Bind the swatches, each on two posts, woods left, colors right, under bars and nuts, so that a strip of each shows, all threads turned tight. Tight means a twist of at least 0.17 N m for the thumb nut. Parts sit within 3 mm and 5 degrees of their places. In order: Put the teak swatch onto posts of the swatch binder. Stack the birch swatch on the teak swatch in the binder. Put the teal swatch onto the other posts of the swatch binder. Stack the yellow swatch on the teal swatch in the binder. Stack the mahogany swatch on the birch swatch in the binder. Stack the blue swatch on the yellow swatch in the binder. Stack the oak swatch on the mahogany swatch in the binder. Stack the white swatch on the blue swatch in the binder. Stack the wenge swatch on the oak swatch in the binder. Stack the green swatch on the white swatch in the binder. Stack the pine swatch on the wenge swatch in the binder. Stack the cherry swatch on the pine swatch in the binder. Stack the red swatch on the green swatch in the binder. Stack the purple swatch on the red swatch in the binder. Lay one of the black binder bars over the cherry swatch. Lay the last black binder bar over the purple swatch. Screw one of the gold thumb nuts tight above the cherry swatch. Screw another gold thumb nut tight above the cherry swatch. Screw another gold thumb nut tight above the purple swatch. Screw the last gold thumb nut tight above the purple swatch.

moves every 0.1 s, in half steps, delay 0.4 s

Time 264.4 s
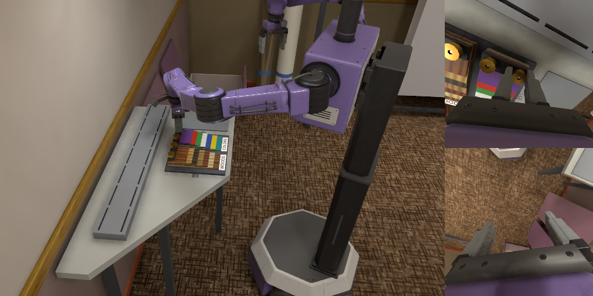C539 R556674636500600500409500458094e637618659 L459724551500600500472500596025e493647478

L502498500500540500500
L500498500500544500500
L500498500500534500500
hold
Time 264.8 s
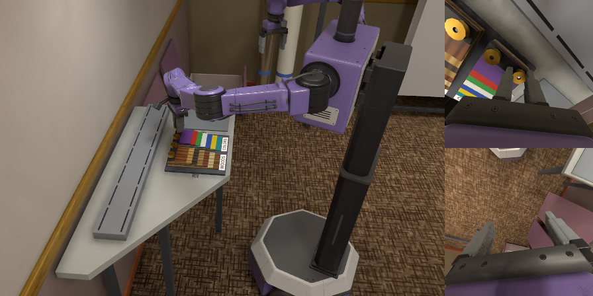C539 R556675636500600500409500458094e637618659 L459724551500600500454500589024e493645478

hold
hold
L500498500500504500500
hold
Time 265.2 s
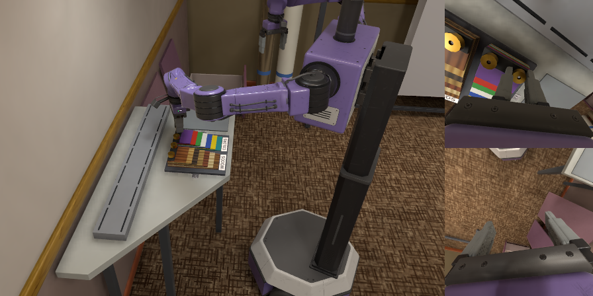C539 R556674636500600500409500458094e637618659 L459724551500600500473500596025e493646478

hold
hold
L500498500500502500510
L500498500500502500508
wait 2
